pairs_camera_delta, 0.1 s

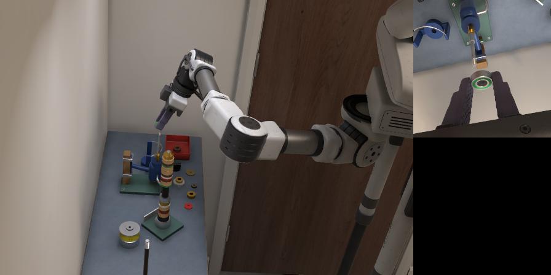R -135 -45 1702, -51 72 47, 4 56 -83, 26. Camera 1189, 10 -82 -56

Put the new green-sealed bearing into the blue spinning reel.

position x=+1 y=+5 z=+14 rotation rx=+0.3 ry=+0.1 rz=+0.1 grip=-26
